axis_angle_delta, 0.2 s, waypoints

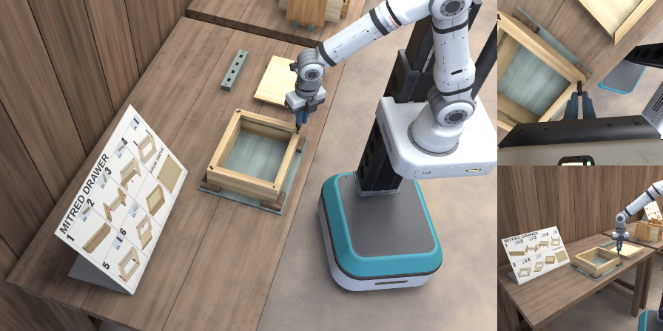R 37 -439 137, 1 0 -100, -36 93 -1, 8. Base. Camera 1033 -730 1303, -58 8 -81, 9 100 3

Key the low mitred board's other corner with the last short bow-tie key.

position: 0.0 0.0 -1.5; rotation: 0.45 0.39 -0.81 0.8; gripper: 0.0
base: 0.0 0.0 0.0
